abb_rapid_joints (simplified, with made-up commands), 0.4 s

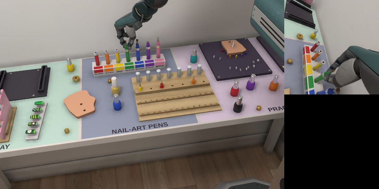R joints -44 68 92 -17 0, 480 431 98, 1 1 -100, 72 70 1, 0, tips 15 39 124, 16 57 126, 6 45 63. Torso joints 826. Base. Camera -391 500 674, 72 -9 -68, -17 -98 -5
MoveAbsJ [-44.3,67.8,91.7,-17.1,0.0], v10, fine, tool0;
g_MoveTo 0.0;
Set_thumb [15.0,38.6,123.9];
Set_index [16.1,56.6,125.8];
Set_middle [6.4,45.3,62.7];
Set_torso [825.8];
Set_base [0.0,0.0,0.0];

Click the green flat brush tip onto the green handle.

MoveAbsJ [-44.3,68.9,90.9,-16.5,0.0], v20, fine, tool0;
g_MoveTo 0.3;
Set_thumb [16.8,53.6,118.0];
Set_index [19.1,39.5,118.5];
Set_middle [6.4,45.3,62.6];
Set_torso [824.7];
Set_base [-0.1,0.0,0.0];
